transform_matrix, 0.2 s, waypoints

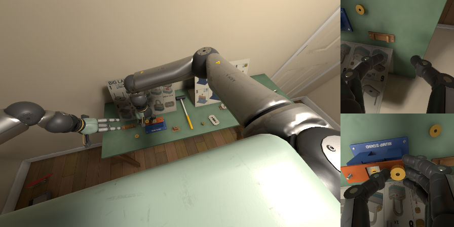R 483 29 959, 0 0 -100, 10 100 0, 22, tips 0 -20 145, 23 17 146, 0 20 147, -23 16 146. L 468 268 1019, 25 -19 -95, 8 98 -18, 44, tips 0 31 145, 23 -103 129, 0 -30 147, -23 -103 129. Base. Head -16 58. Camera 122 -17 1602, 50 -15 -85, -28 -96 0
right matrix: -0.995 0.099 -0.004 0.483 0.099 0.995 -0.003 0.029 0.004 -0.003 -1.000 0.959; gripper: 0.022; thumb: 0.000 -0.020 0.145; index: 0.023 0.017 0.146; middle: 0.000 0.020 0.147; ring: -0.023 0.016 0.146
left matrix: -0.966 0.076 0.249 0.468 0.027 0.981 -0.194 0.268 -0.259 -0.180 -0.949 1.019; gripper: 0.044; thumb: 0.000 0.031 0.145; index: 0.023 -0.103 0.129; middle: 0.000 -0.030 0.147; ring: -0.023 -0.103 0.129
base: 0.000 0.000 0.000
head: -0.286 1.021

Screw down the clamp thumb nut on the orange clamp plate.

right matrix: -0.842 0.540 -0.006 0.483 0.540 0.842 -0.002 0.029 0.004 -0.005 -1.000 0.959; gripper: 0.006; thumb: 0.000 -0.016 0.144; index: 0.023 0.016 0.147; middle: 0.000 0.016 0.146
left matrix: -0.966 0.076 0.248 0.468 0.028 0.981 -0.193 0.268 -0.258 -0.180 -0.949 1.018
head: -0.284 1.019
